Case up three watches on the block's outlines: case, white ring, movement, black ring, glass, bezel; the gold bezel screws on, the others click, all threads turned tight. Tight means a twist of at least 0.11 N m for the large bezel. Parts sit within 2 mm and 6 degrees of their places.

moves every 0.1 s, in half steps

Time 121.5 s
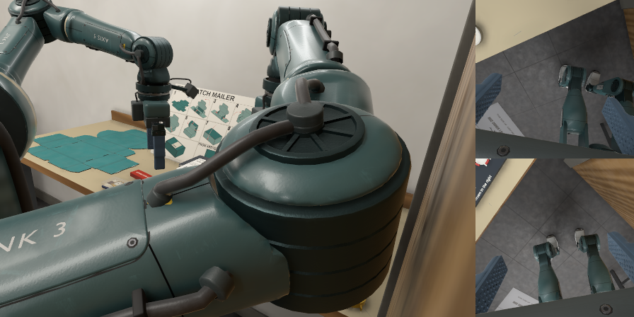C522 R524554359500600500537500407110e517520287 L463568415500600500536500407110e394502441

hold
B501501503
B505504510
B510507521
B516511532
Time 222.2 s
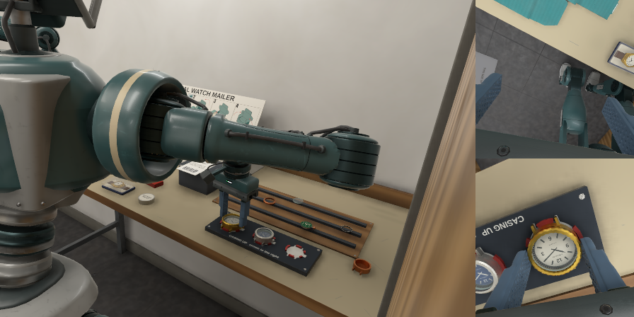C522 R509614431500600500429500570055e553546372 L374569484500600500595500469110e309502447

R500504500500608500500
R500504500500612500500
R500504500500612500500
R500504500500612500500e500498502
R500504500500612500500
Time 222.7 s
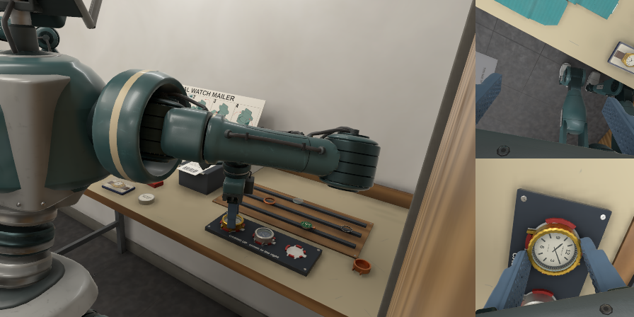C522 R509614431501600500520500598055e553546371 L374569484500600500595500469110e309502447

R500504500500612502500
R500504500500612502500
R500504500498612500500
R500504500498612500500
R500504500498612500500
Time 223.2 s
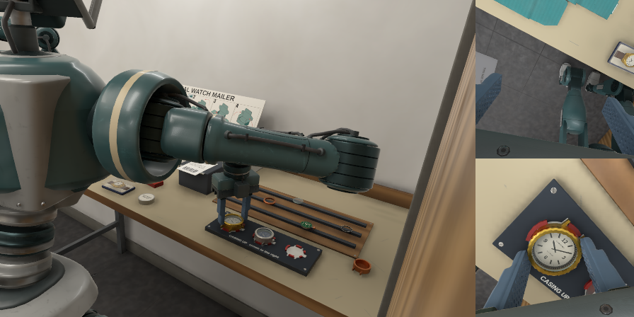C522 R509614431500600500594500535055e553547371 L374568484500600500595500469110e309502447

R500504500500612500500
R500504500500612500500e500498502
R500504500500612502500
R500504500498612502500
R500504500498612500500
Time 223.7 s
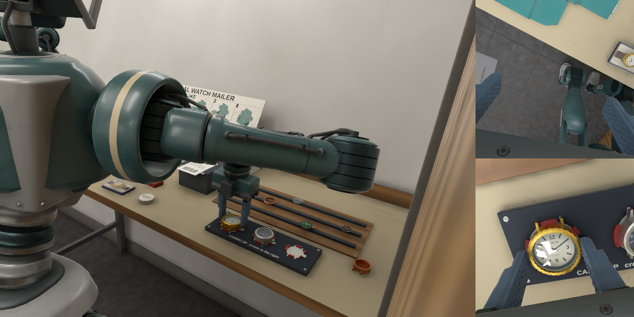C522 R509614431500600500581500441055e553547371 L374568484500600500595500469110e309502447

R500504500500614500500
R500504500500612500500
R500504500500614500500
R500504500500614500500e500496502
R500504500500608500500
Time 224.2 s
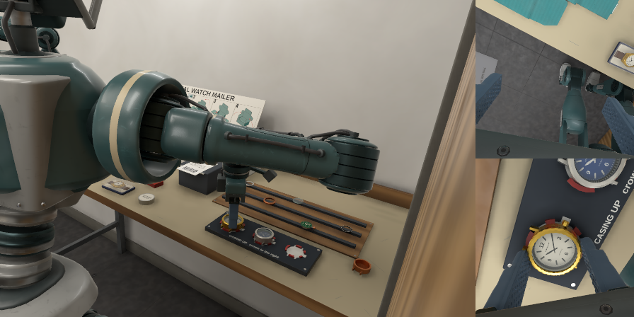C522 R509615431500600500503500400055e553547371 L374568484500600500595500469110e309502447

R500504500498590500500
R500504500500564500500
R500504500500536500500
hold
hold
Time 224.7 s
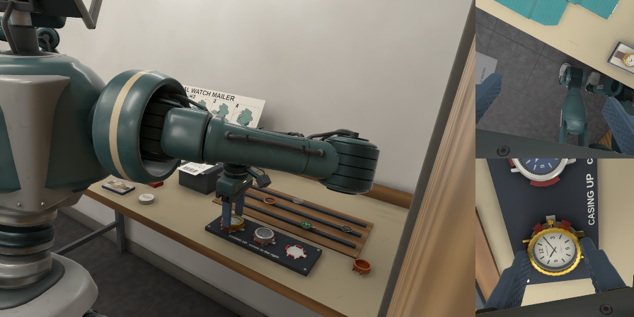C522 R509615431500600500455500411055e553547371 L374568484500600500595500469110e309502447

hold
R500500500
R500498500500502500510
R500498500500502500508
hold
hold
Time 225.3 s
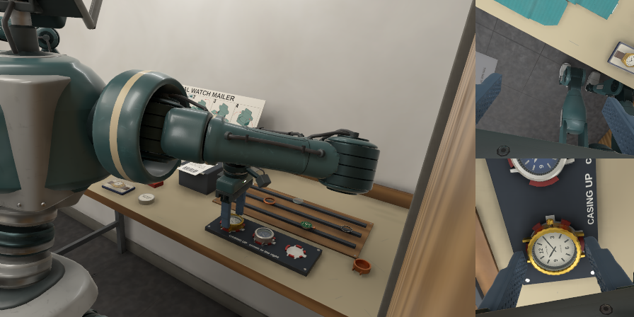C522 R509614431500600500454500411063e553547371 L374568484500600500595500469110e309502447

R500500500500492500500
R500500500500454500500
R500500500500414500500
R500500500500392500500
R500500500500388500500
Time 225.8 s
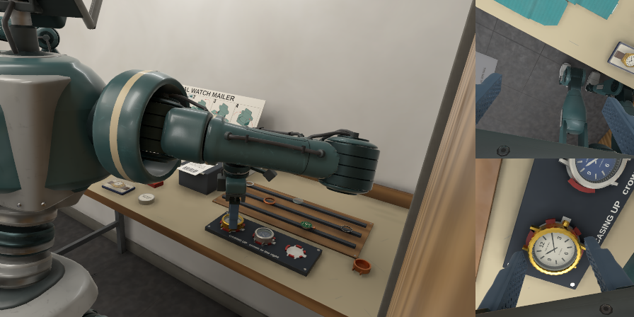C522 R509614431500600500515500401063e553547371 L374568484500600500595500469110e309502447

R500500498500388500500
R500500498500390502500
R500500500500388502500
R502500502500388500500e502492502
R500500500502390500500
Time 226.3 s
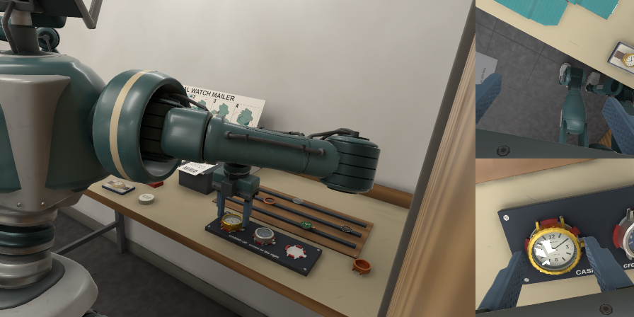C522 R509614431500600500591500460063e553547371 L374568484500600500595500469110e309502447

R500500500502388500500
R500502498500386500500
R502500500500388500500
R500500500500390500500
R500500500500386500500
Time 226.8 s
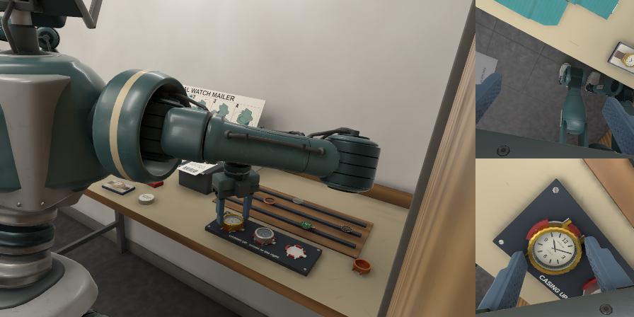C522 R509614431500600500583500556063e553546371 L374568484500600500595500469110e309502447

R500500500500388500500
R500500502502388500500
R500500502502390500500
R500500500502388500500e500492502
R500500500500388500500
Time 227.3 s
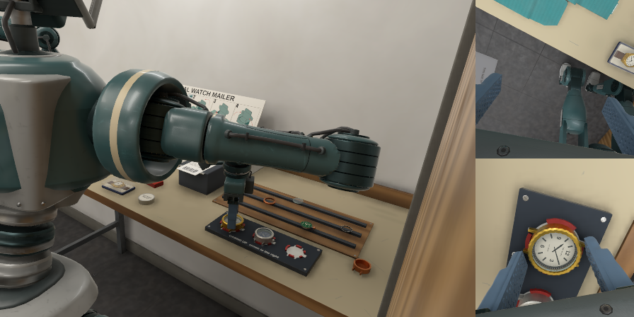C522 R509614431500600500495500600063e553546371 L374568484500600500595500469110e309502447

R500500500500386500500
R500500500500388500500
R500500500502390500500
R500500500502390500500
R500500500500388500500
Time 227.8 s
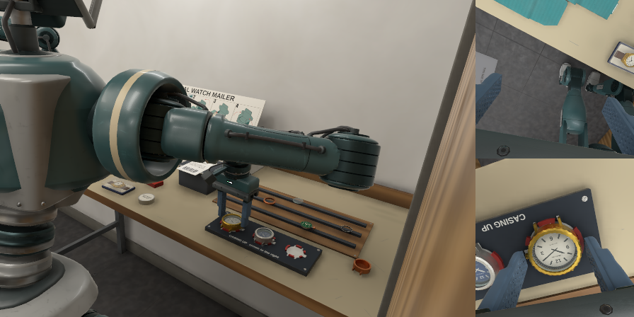C522 R509614431500600500413500549063e553546372 L374568484500600500595500469110e309502447

R500500500500386500500
R500500500500392500500
R500500500500410500500
R500500500500434500500e502492502
R500500500500466500500
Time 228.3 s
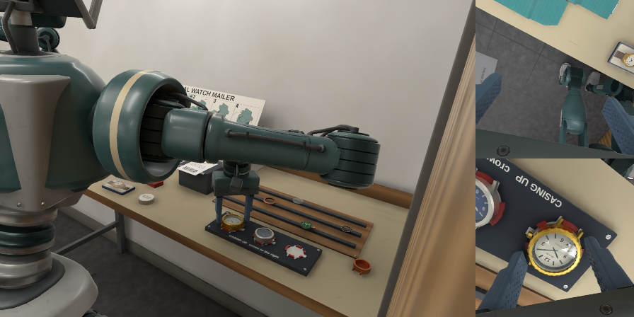C522 R509614431500600500404500472063e553545372 L374569484500600500595500469110e309502447

R500500500500488500486
hold
hold
R500500500
hold
R500500500500500500493
R500500500500500500504
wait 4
R500502500500544500500
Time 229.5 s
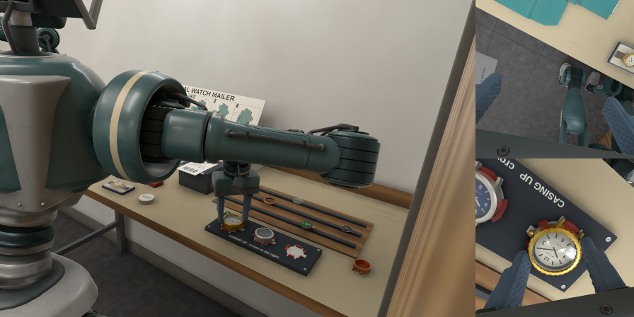C522 R509614431500600500404500471055e553545372 L374568484500600500595500469110e309502447

R500502500500590500500
R500502500500608500500
R500502500500612500500
R500504500500612500500
R500504500500610500500
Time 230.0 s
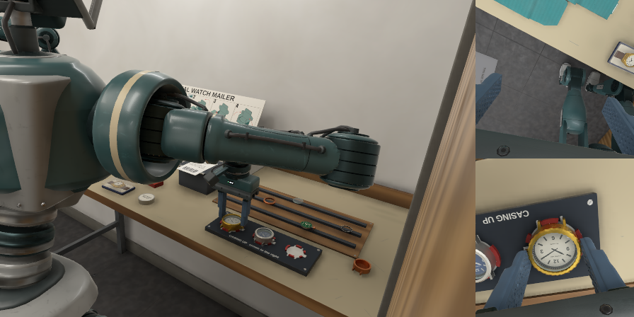C522 R509614431500600500418500557055e553546372 L374568484500600500595500469110e309502447

R500502500500610500500
R500502500500610500500
R500502500498610500500e502498500
R502502500498612500500
R502502500500610500500
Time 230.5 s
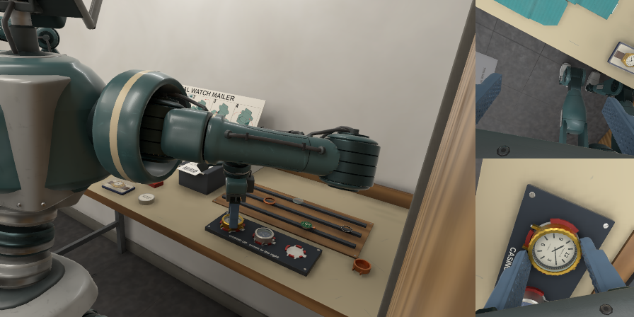C522 R509614431500600500493500600055e553546372 L374568484500600500595500469110e309502447

R500502500500610500500
R500502500498610500500
R500502498498610500500
R500502498498610500500
R500502498498610500500e500498502
